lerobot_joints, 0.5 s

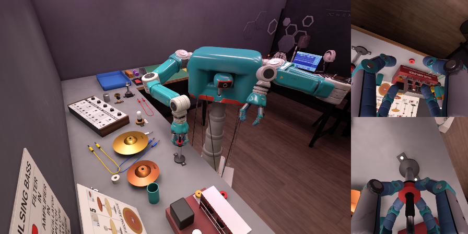R joints 74 31 -64 76 78 -92 -7, 523 -113 124, 1 1 -100, 43 90 1, 28, tips 0 -21 122, 20 0 122, 0 21 123, -21 0 122. L joints 73 61 -51 129 77 -92 24, 417 185 256, 37 -11 -92, -48 83 -29, 59, tips 0 36 123, 36 0 123, 0 -36 123, -36 0 123. Torso joints 508. Base. Camera 1176 115 725, -78 -30 -55, -36 93 0
{"right_j1.pos": 74.4, "right_j2.pos": 30.6, "right_j3.pos": -64.0, "right_j4.pos": 76.3, "right_j5.pos": 78.0, "right_j6.pos": -91.6, "right_j7.pos": -6.9, "right_grip.pos": 22, "right_thumb_x.pos": 0.0, "right_thumb_y.pos": -20.7, "right_thumb_z.pos": 121.8, "right_index_x.pos": 20.0, "right_index_y.pos": 0.0, "right_index_z.pos": 122.3, "right_middle_x.pos": 0.0, "right_middle_y.pos": 20.9, "right_middle_z.pos": 122.7, "right_ring_x.pos": -20.6, "right_ring_y.pos": 0.0, "right_ring_z.pos": 122.3, "left_j1.pos": 72.5, "left_j2.pos": 60.9, "left_j3.pos": -51.2, "left_j4.pos": 129.5, "left_j5.pos": 77.5, "left_j6.pos": -91.9, "left_j7.pos": 23.6, "left_grip.pos": 47, "left_thumb_x.pos": 0.0, "left_thumb_y.pos": 36.5, "left_thumb_z.pos": 122.9, "left_index_x.pos": 36.0, "left_index_y.pos": 0.0, "left_index_z.pos": 123.2, "left_middle_x.pos": 0.0, "left_middle_y.pos": -36.0, "left_middle_z.pos": 123.2, "left_ring_x.pos": -36.0, "left_ring_y.pos": 0.0, "left_ring_z.pos": 123.2, "t1.pos": 508.1, "forward.pos": 0.0, "left.pos": 0.0, "turn_left.pos": 0.0}

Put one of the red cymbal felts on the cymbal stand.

{"right_j1.pos": 74.7, "right_j2.pos": 30.8, "right_j3.pos": -63.7, "right_j4.pos": 76.4, "right_j5.pos": 78.4, "right_j6.pos": -92.2, "right_j7.pos": -6.9, "right_grip.pos": 34, "right_thumb_x.pos": 0.0, "right_thumb_y.pos": -28.5, "right_thumb_z.pos": 123.0, "right_index_x.pos": 29.3, "right_index_y.pos": 0.0, "right_index_z.pos": 122.9, "right_middle_x.pos": 0.0, "right_middle_y.pos": 30.2, "right_middle_z.pos": 123.3, "right_ring_x.pos": -29.0, "right_ring_y.pos": 0.0, "right_ring_z.pos": 123.0, "left_j1.pos": 72.5, "left_j2.pos": 60.9, "left_j3.pos": -51.2, "left_j4.pos": 129.5, "left_j5.pos": 77.5, "left_j6.pos": -91.9, "left_j7.pos": 23.6, "left_grip.pos": 47, "left_thumb_x.pos": 0.0, "left_thumb_y.pos": 36.0, "left_thumb_z.pos": 123.3, "left_index_x.pos": 36.0, "left_index_y.pos": 0.0, "left_index_z.pos": 123.1, "left_middle_x.pos": 0.0, "left_middle_y.pos": -36.0, "left_middle_z.pos": 123.1, "left_ring_x.pos": -36.0, "left_ring_y.pos": 0.0, "left_ring_z.pos": 123.1, "t1.pos": 508.1, "forward.pos": 0.0, "left.pos": 0.0, "turn_left.pos": 0.0}
